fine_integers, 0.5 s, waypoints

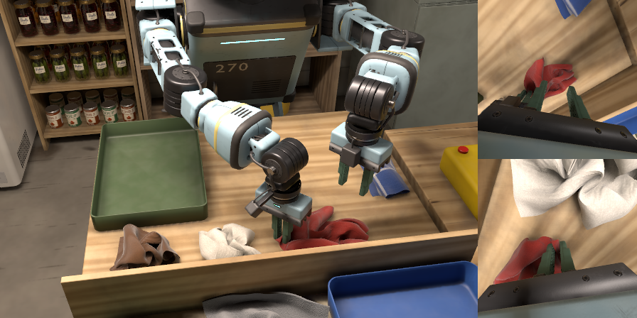R 653 -12 14, 2 1 -100, -68 -73 -2, 12. L 650 134 142, -1 0 -100, 77 64 -1, 40. Base. Camera 1396 -199 832, -78 10 -62, 14 99 -1
65347,-1201,1438,-29091,11427,-164,1185,65023,13428,14207,-13265,-28407,124,3963,0,0,0

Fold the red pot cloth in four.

65435,-1084,1340,-29091,11427,-164,464,65036,13430,14199,-13263,-28406,125,3963,-9,0,-1
